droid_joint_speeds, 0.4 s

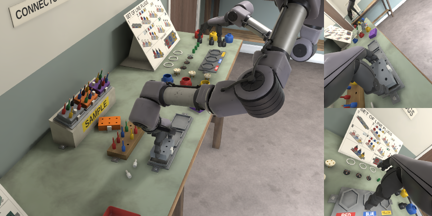R joints 0 -10 110 -11 -60 2, 514 -233 142, 23 0 -97, 97 -10 23, 96, tips 15 -12 123, 26 105 124, 5 106 125, -16 106 122, -40 102 103. L joints -18 59 93 97 -66 -86, 310 469 55, 0 -1 -100, -26 97 -1, 76, tips 14 -2 124, 25 -93 125, 5 -93 125, -12 -43 56, -28 -40 51. Torso joints 547. Base. Camera -176 1173 786, 47 -68 -56, -82 -57 0

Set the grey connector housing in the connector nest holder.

[0.00, 0.00, 0.00, 0.00, 0.00, 0.00, 0.00, 0.000, 0.000, 0.000, 0.000, 0.000, 0.000, 0.000, 0.000, 0.000, 0.000, 0.000, 0.000, 0.000, 0.000, 0.000, 0.04, -0.07, -0.05, -0.06, -0.04, -0.03, 0.36, 0.000, 0.000, 0.000, 0.000, 0.000, 0.000, 0.000, 0.000, 0.000, 0.000, 0.000, 0.000, 0.000, 0.000, 0.000, 0.000, 0.000, 0.000, 0.000]
